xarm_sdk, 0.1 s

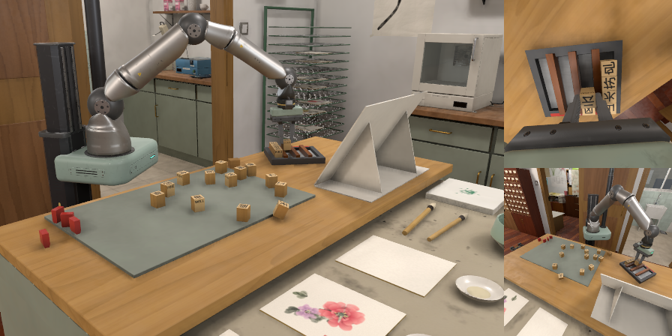R 614 249 68, 4 1 -100, -94 -35 -4, 27. Base. Camera 835 -1341 468, -21 93 -30, 98 22 1
arm.set_servo_cartesian([613.6, 248.9, 67.5, -177.5, -0.2, -69.5])
arm.set_gripper_position(208)
base.move(0.0, 0.0, 0.0)

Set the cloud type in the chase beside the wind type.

arm.set_servo_cartesian([614.6, 250.4, 62.5, -179.7, -0.4, -69.2])
arm.set_gripper_position(0)
